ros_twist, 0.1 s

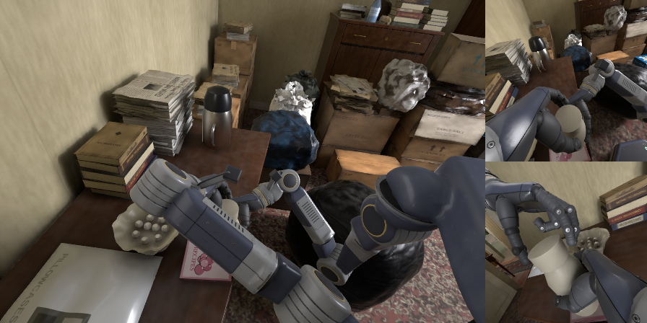R 436 -212 139, 17 89 -42, 98 -18 1, 56, tips 15 13 124, 20 81 125, 5 85 125, -13 87 121, -28 86 109. L 438 -226 228, -43 -6 -90, -16 99 0, 72, tips 15 -3 124, 24 -90 126, 6 -90 125, -10 -40 66, -22 -40 59. Camera 394 149 676, 4 -79 -62, -99 -12 10

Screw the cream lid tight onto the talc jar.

right_twist: {linear: {x: 0.000, y: 0.000, z: 0.000}, angular: {x: 0.00, y: 0.00, z: 0.00}}
right_gripper: {position: 0.041}
right_thumb: {thumb_x: 0.000, thumb_y: 0.000, thumb_z: 0.000}
right_index: {index_x: 0.000, index_y: 0.000, index_z: 0.000}
right_middle: {middle_x: 0.000, middle_y: 0.000, middle_z: 0.000}
right_ring: {ring_x: 0.014, ring_y: -0.003, ring_z: 0.001}
right_little: {little_x: -0.009, little_y: 0.003, little_z: -0.006}
left_twist: {linear: {x: -0.006, y: 0.003, z: 0.002}, angular: {x: 0.13, y: -0.60, z: 0.39}}
left_gripper: {position: 0.071}
left_thumb: {thumb_x: 0.000, thumb_y: 0.000, thumb_z: 0.000}
left_index: {index_x: 0.000, index_y: 0.000, index_z: 0.000}
left_middle: {middle_x: 0.000, middle_y: 0.000, middle_z: 0.000}
left_ring: {ring_x: 0.000, ring_y: 0.000, ring_z: 0.000}
left_little: {little_x: 0.000, little_y: 0.000, little_z: 0.000}
